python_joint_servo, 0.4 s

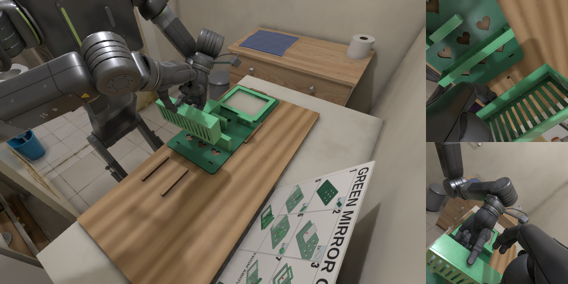R joints 81 41 -75 104 114 -58 -38, 406 -23 1120, -1 24 -97, -6 97 24, 56, tips 15 12 125, 24 82 125, 6 83 126, -10 40 66, -22 39 60. L joints 24 20 -25 119 65 -93 146, 373 -4 1041, 6 -99 -14, 0 -14 99, 69, tips 15 -4 125, 23 -88 125, 6 -88 125, -10 -43 55, -22 -42 51. Torso joints 391. Base. Camera 748 -315 1440, -44 51 -74, 79 60 -6
right.servo_j([1.407, 0.709, -1.311, 1.807, 1.989, -1.004, -0.664])
right.gripper.move(0.056)
right.move_thumb(0.015, 0.012, 0.125)
right.move_index(0.024, 0.082, 0.125)
right.move_middle(0.006, 0.083, 0.126)
right.move_ring(-0.010, 0.040, 0.066)
right.move_little(-0.022, 0.039, 0.060)
left.servo_j([0.421, 0.343, -0.437, 2.082, 1.140, -1.630, 2.545])
left.gripper.move(0.069)
left.move_thumb(0.015, -0.004, 0.125)
left.move_index(0.023, -0.088, 0.125)
left.move_middle(0.006, -0.088, 0.125)
left.move_ring(-0.010, -0.043, 0.055)
left.move_little(-0.022, -0.042, 0.051)
torso.move(0.391)
base.move(0.000, 0.000, 0.000)

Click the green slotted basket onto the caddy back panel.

right.move_index(0.024, 0.083, 0.125)
right.move_little(-0.021, 0.039, 0.060)
left.servo_j([0.416, 0.341, -0.433, 2.087, 1.146, -1.631, 2.559])
left.gripper.move(0.055)
left.move_thumb(0.016, -0.030, 0.123)
left.move_index(0.023, -0.073, 0.125)
left.move_middle(0.006, -0.076, 0.124)
left.move_ring(-0.010, -0.043, 0.056)
